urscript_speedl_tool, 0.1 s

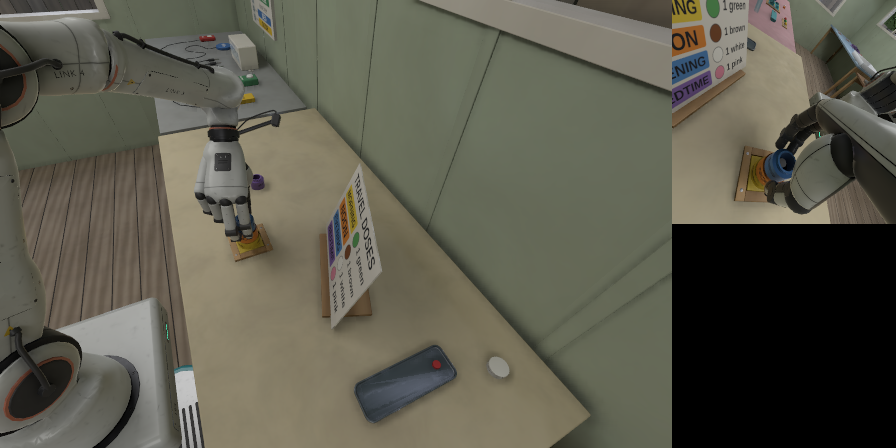R -205 545 522, -1 100 1, 9 1 -100, 55, tips 22 28 177, 34 104 178, 9 104 177, -14 58 91, -30 56 82. Base. Camera 625, 3 72 69, 100 -4 0

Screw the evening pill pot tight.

speedl(in_tool([-0.008, 0.000, -0.003, 0.03, -0.03, -1.95]), a=5)
rq_move(154)
set_thumb([0.000, 0.000, 0.000])
set_index([0.000, 0.000, 0.000])
set_middle([0.000, 0.000, 0.000])
set_ring([0.001, 0.009, 0.012])
set_little([0.000, 0.000, 0.000])
set_base([0.000, 0.000, 0.00])
